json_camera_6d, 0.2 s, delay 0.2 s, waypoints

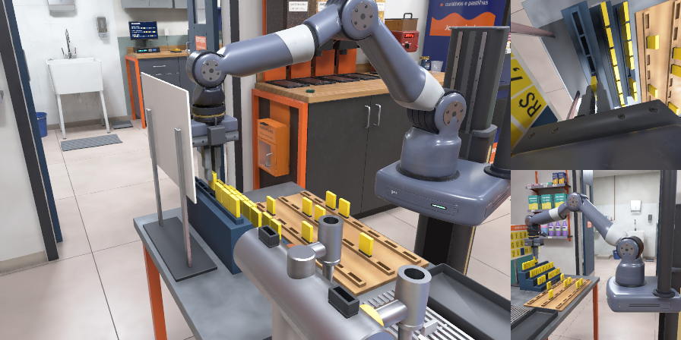R -94 8 865, 1 93 35, 87 -18 45, 7. Base. Camera 1281, -1 -94 -35
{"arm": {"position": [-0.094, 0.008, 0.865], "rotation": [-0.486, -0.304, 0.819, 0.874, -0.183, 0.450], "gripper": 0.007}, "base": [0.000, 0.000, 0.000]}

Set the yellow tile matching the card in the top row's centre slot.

{"arm": {"position": [-0.092, 0.008, 0.865], "rotation": [-0.480, -0.307, 0.822, 0.877, -0.183, 0.444], "gripper": 0.000}, "base": [0.000, 0.000, 0.000]}
